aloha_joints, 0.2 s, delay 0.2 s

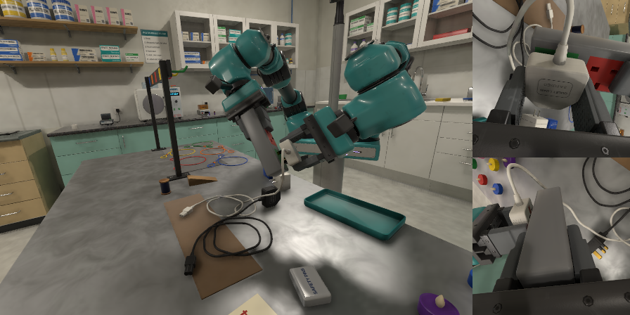R joints -14 68 31 12 60 -3, 890 -25 212, 31 56 -77, 24 -83 -50, 35. L joints -5 71 29 40 65 -21, 889 54 165, 25 -83 -50, -30 -56 77, 49. Camera 1313 182 292, -81 -52 -29, -52 85 -6
[-0.087, 1.238, 0.501, 0.696, 1.131, -0.362, 0.52, -0.237, 1.181, 0.538, 0.208, 1.055, -0.047, 0.37]

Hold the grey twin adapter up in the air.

[-0.103, 1.283, 0.447, 0.691, 1.129, -0.336, 0.42, -0.227, 1.186, 0.516, 0.280, 1.077, -0.090, 0.01]
